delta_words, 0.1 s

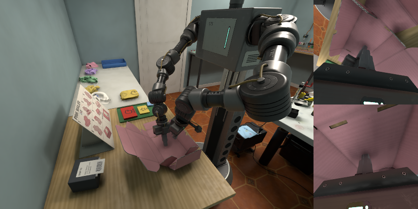R 50 650 603, 16 91 -39, 92 0 38, 0. L 96 541 553, -14 96 22, -67 8 -74, 0. Base. Camera 667, 0 53 85, 100 0 0

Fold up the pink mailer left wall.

R left 2 up 9 away 16 ccw 2 L left 10 down 22 away 17 tipnear 3 cw 15 tipleft 1 B500500500
